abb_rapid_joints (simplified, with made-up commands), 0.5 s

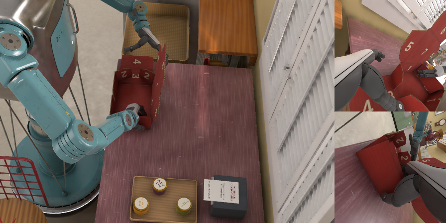R joints 66 39 -115 97 20 -7 2, 403 -89 798, 45 12 -88, -14 99 6, 22, tips 15 31 123, 21 70 125, 4 67 125. L joints 3 37 -21 77 120 -52 -16, 373 187 838, -23 -93 -28, -96 18 20, 96, tips 14 35 108, 21 -129 108, 4 -129 109. Torso joints 379. Base. Camera 513 -1057 2224, -1 59 -81, 99 11 6
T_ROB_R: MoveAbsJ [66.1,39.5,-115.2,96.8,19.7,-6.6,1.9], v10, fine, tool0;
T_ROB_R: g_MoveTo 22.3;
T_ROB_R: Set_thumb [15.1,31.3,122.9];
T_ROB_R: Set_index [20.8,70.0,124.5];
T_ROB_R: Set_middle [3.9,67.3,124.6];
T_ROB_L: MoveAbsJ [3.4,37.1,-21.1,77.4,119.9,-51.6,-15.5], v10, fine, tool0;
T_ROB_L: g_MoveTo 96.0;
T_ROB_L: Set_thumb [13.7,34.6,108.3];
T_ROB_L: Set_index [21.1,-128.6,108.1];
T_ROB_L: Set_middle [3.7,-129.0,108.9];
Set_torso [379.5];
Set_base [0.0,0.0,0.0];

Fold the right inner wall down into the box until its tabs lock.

T_ROB_R: MoveAbsJ [74.1,33.3,-127.4,91.3,28.0,0.5,6.5], v100, fine, tool0;
T_ROB_R: g_MoveTo 2.3;
T_ROB_R: Set_thumb [16.1,40.2,120.8];
T_ROB_R: Set_index [20.7,62.6,123.2];
T_ROB_R: Set_middle [4.7,60.5,123.3];
T_ROB_L: MoveAbsJ [-4.2,28.0,-14.8,78.2,122.5,-47.5,-31.1], v80, fine, tool0;
T_ROB_L: Set_thumb [15.6,36.7,106.4];
T_ROB_L: Set_index [21.0,-129.8,107.1];
T_ROB_L: Set_middle [3.7,-130.0,108.1];
